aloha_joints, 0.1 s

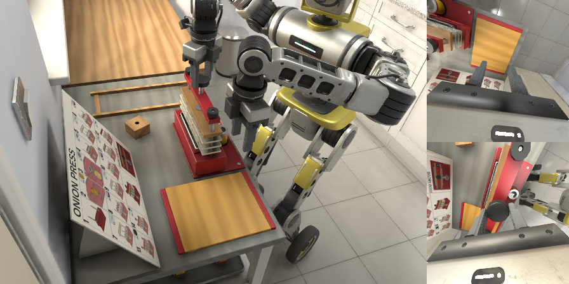R joints 138 29 -124 102 -51 78 137, 409 -126 261, 0 0 -100, -99 -16 0, 46. L joints 107 24 -87 73 -78 104 -150, 509 125 271, -1 0 -100, 34 94 0, 48. Torso joints 372. Base. Camera 990 495 801, -54 -51 -67, -73 68 6
[1.863, 0.424, -1.516, 1.269, -1.360, 1.820, -2.610, 0.44, 2.413, 0.512, -2.166, 1.787, -0.883, 1.359, 2.389, 0.42, 0.372, 0.000, 0.000, 0.000]

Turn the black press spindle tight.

[1.862, 0.424, -1.517, 1.270, -1.361, 1.819, -2.610, 0.44, 2.347, 0.546, -2.079, 1.787, -0.944, 1.412, 1.957, 0.52, 0.372, 0.000, 0.000, 0.000]
